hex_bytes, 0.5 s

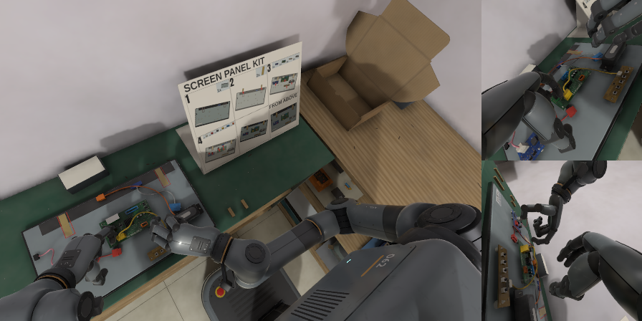R -65 621 111, -53 63 56, -81 -57 -13, 42, tips 16 18 124, 26 76 124, 6 76 125, -13 41 66. L -204 672 43, 18 98 -2, 9 -4 -99, 34, tips 17 -11 112, 27 -80 113, 6 -44 75, -13 -40 67. Base. Camera 733, 16 89 43, 98 -18 0

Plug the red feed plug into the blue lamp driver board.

80080080080080080091B8008008008008008008008008008008008007D684F863721994636A52800800800800800800800800800800800800800800800
